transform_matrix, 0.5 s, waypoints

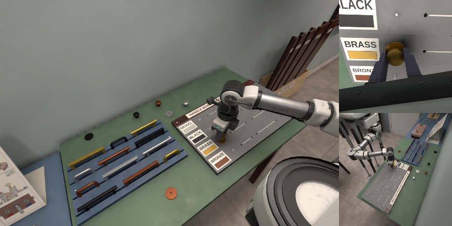R 543 -182 50, 1 0 -100, 27 -96 0, 30. Base. Camera 281 173 613, 63 -31 -71, -52 -85 -8
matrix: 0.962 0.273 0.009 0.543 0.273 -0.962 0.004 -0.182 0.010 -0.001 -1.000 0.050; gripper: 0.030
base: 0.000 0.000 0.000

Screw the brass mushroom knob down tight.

matrix: 0.666 -0.746 0.001 0.541 -0.746 -0.666 0.010 -0.183 -0.007 -0.008 -1.000 0.050; gripper: 0.024
